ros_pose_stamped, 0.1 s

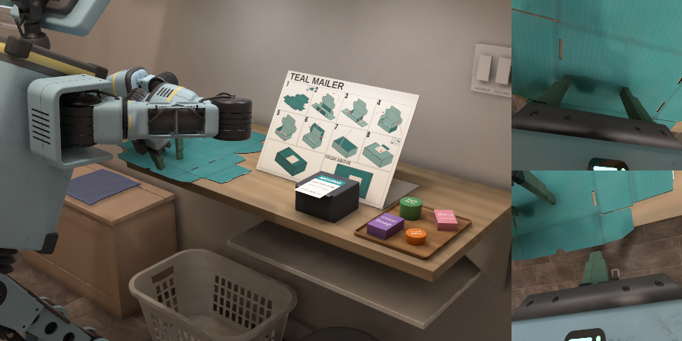R 385 -97 48, 37 9 -92, 3 -100 -9, 0. L 523 35 15, 1 0 -100, -1 -100 0, 92. Base. Camera -671 -1470 738, 67 64 -38, 68 -73 -2
right_pose: {position: {x: 0.3850, y: -0.0967, z: 0.0482}, orientation: {x: -0.981, y: -0.006, z: -0.191, w: 0.046}}
right_gripper: {position: 0.0000}
left_pose: {position: {x: 0.5230, y: 0.0347, z: 0.0147}, orientation: {x: 1.000, y: -0.003, z: 0.006, w: 0.001}}
left_gripper: {position: 0.0917}
base: {forward: 0.0000, left: 0.0000, turn_left: 0.000}

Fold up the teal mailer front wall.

right_pose: {position: {x: 0.3798, y: -0.0957, z: 0.0222}, orientation: {x: -0.965, y: -0.013, z: -0.256, w: 0.051}}
left_pose: {position: {x: 0.5162, y: 0.0357, z: -0.0043}, orientation: {x: 1.000, y: -0.001, z: -0.008, w: 0.009}}
left_gripper: {position: 0.0920}
base: {forward: 0.0001, left: 0.0001, turn_left: 0.000}
